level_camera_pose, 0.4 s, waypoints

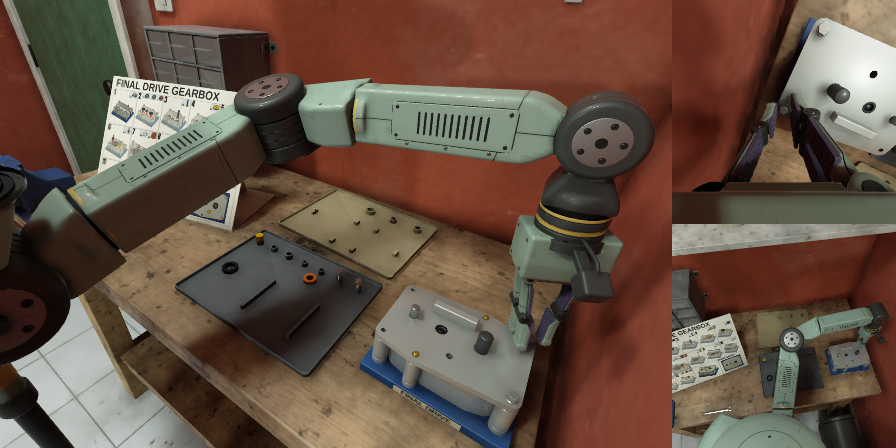R 260 334 290, 7 100 -6, -98 8 19, 17. Base. Camera 432, 2 54 84, 100 -4 0
R565583323507600494402508519017 B500500500

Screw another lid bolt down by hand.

R565584322507600494402508519000
